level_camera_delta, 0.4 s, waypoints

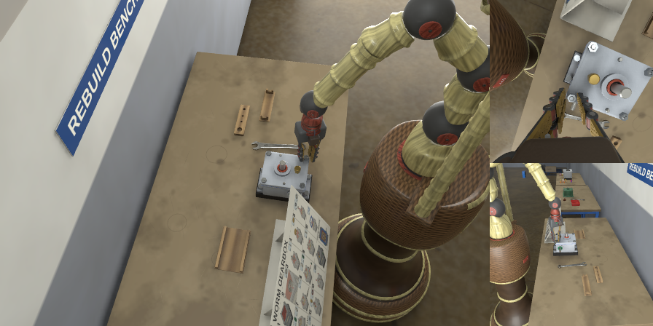R 168 1313 850, 0 100 0, -97 0 -24, 25. Base. Camera 1465, -3 85 53, 100 4 0

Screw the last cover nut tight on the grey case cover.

R501501500500466501475 B500501500
